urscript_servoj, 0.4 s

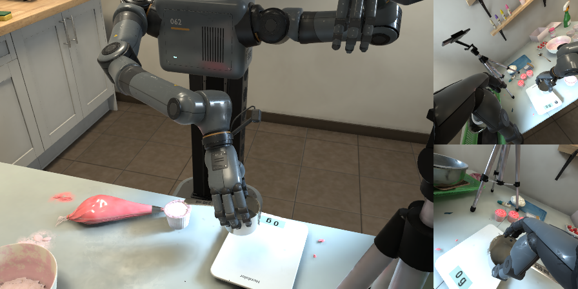R joints 79 3 -57 48 -129 57 -124, 615 258 117, -7 31 -95, 98 18 -1, 69, tips 17 5 123, 27 89 125, 6 92 125, -16 84 121. L joints 20 93 30 113 95 -101 30, 452 405 451, 0 0 -100, -100 0 0, 96, tips 17 13 122, 29 -106 123, 6 -107 125, -18 -107 121. Torso joints 554. Camera 1218 372 670, -81 -23 -54, -28 96 0
servoj([1.3848, 0.0563, -0.9928, 0.8449, -2.2567, 0.9948, -2.1618]) # right
rq_move(72) # right
set_thumb([0.017, 0.005, 0.123]) # right
set_index([0.027, 0.089, 0.125]) # right
set_middle([0.006, 0.092, 0.125]) # right
set_ring([-0.016, 0.084, 0.121]) # right
servoj([0.3435, 1.6262, 0.5242, 1.9728, 1.6593, -1.7617, 0.5168]) # left
rq_move(0) # left
set_thumb([0.017, 0.013, 0.122]) # left
set_index([0.029, -0.106, 0.123]) # left
set_middle([0.006, -0.107, 0.125]) # left
set_ring([-0.018, -0.107, 0.121]) # left
set_torso([0.554])

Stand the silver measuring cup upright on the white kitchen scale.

servoj([1.4588, -0.1088, -1.1148, 0.5508, -2.1476, 0.8353, -2.1933]) # right
rq_move(112) # right
set_thumb([0.019, 0.035, 0.120]) # right
set_index([0.027, 0.073, 0.124]) # right
set_middle([0.006, 0.081, 0.124]) # right
set_ring([-0.017, 0.083, 0.121]) # right
servoj([0.3441, 1.6252, 0.5263, 1.9729, 1.6606, -1.7634, 0.5170]) # left
